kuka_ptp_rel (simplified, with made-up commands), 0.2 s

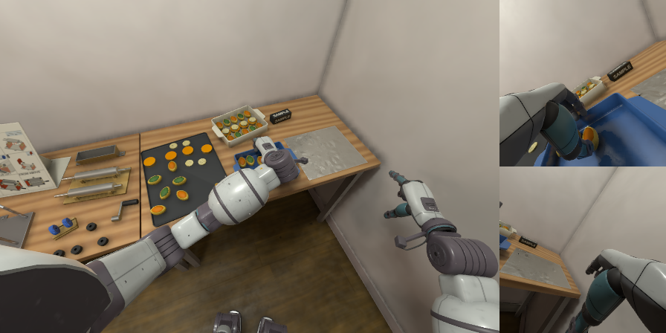R joints -15 27 19 129 26 -35 7, 515 -413 935, 56 -1 -83, 83 -2 56, 86, tips 21 -14 152, 22 130 153, 9 54 93. L joints 34 12 -47 101 -31 -91 71, 680 43 858, 30 18 -94, -81 -48 -35, 55, tips 21 -20 153, 34 -95 155, 9 -95 155. Torso joints 548. Base. Head 9 53. Camera 128 11 1518, 59 9 -80, 15 -99 0

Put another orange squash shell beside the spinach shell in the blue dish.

R: PTP_REL {A1 -0.06, A2 0.02, A3 0.04, A4 0.01, A5 0.05, A6 0.06, A7 0.00}
R: GRIP(85.8)
L: PTP_REL {A1 0.07, A2 0.56, A3 -1.56, A4 -0.93, A5 -4.42, A6 1.67, A7 2.22}
L: GRIP(54.4)
